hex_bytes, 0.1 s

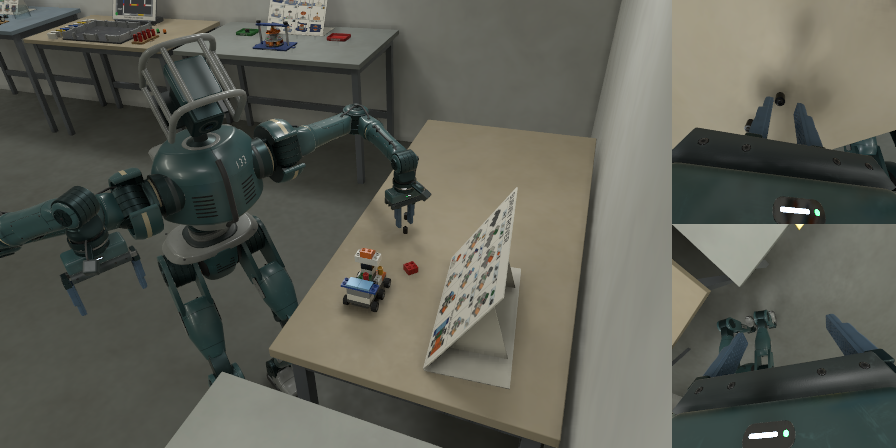R -496 690 783, 0 100 0, -81 0 -58, 110. L 142 949 1341, 0 100 0, -90 0 -43, 30. Base. Camera 996, -4 58 82, 100 7 0

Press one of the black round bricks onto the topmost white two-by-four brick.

800800800800800800000800804809800800800B94800800800
